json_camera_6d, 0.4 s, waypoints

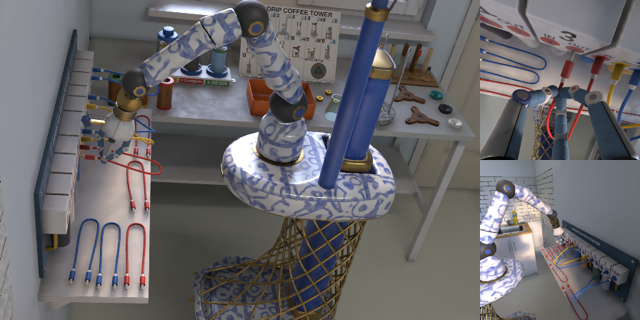R -364 -8 1713, -42 73 54, 12 -54 83, 1, tips 0 -12 145, 6 4 143, -4 5 142. Base. Camera 1253, 14 -79 -59
{"arm": {"position": [-0.364, -0.008, 1.713], "rotation": [-0.902, -0.410, -0.138, 0.118, -0.541, 0.833], "gripper": 0.001, "thumb": [0.000, -0.012, 0.145], "index": [0.006, 0.004, 0.143], "middle": [-0.004, 0.005, 0.142]}, "base": [0.000, 0.000, 0.000]}

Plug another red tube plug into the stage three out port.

{"arm": {"position": [-0.370, -0.009, 1.712], "rotation": [-0.902, -0.410, -0.137, 0.119, -0.541, 0.833], "gripper": 0.002, "thumb": [0.000, 0.004, 0.136], "index": [-0.010, -0.006, 0.131], "middle": [0.010, -0.006, 0.131]}, "base": [0.000, 0.000, 0.000]}
